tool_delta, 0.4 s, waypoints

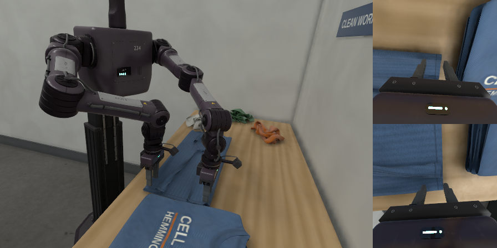R -98 524 750, 0 100 0, -31 0 -95, 44. L 110 523 675, 0 100 0, -31 0 -95, 44. Base. Camera 1372, 2 36 93, 100 -7 0

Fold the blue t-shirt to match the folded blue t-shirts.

R497501527500500500500 L494493526500500500500 B500500500
